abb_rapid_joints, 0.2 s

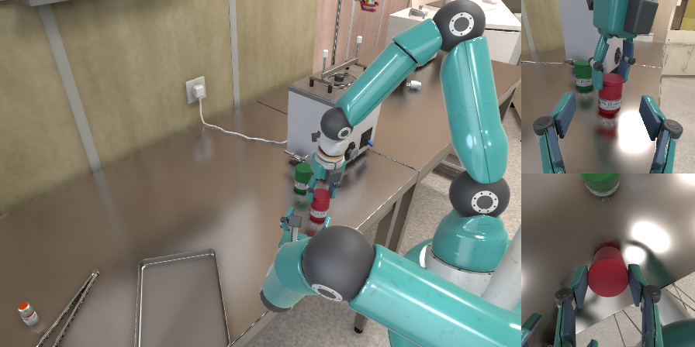R joints 9 11 131 -47 39 96, 372 -318 73, 6 -15 -99, -93 -37 0, 49. L joints -19 68 101 92 70 16, 400 -219 81, -22 -98 0, -98 22 0, 78. Torso joints 538. Camera 420 463 710, 11 -80 -60, -99 -14 0
T_ROB_R: MoveAbsJ [9.3,10.7,131.2,-47.2,39.1,95.8], vmax, fine, tool0;
T_ROB_R: g_MoveTo 48.9;
T_ROB_L: MoveAbsJ [-19.0,68.4,100.6,91.6,69.7,16.3], vmax, fine, tool0;
T_ROB_L: g_MoveTo 77.7;
Set_torso [538.4];

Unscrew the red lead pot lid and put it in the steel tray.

T_ROB_R: MoveAbsJ [9.4,11.0,131.5,-47.2,38.8,95.7], vmax, fine, tool0;
T_ROB_R: g_MoveTo 39.7;
T_ROB_L: MoveAbsJ [-19.1,68.4,100.4,91.7,69.7,16.4], vmax, fine, tool0;
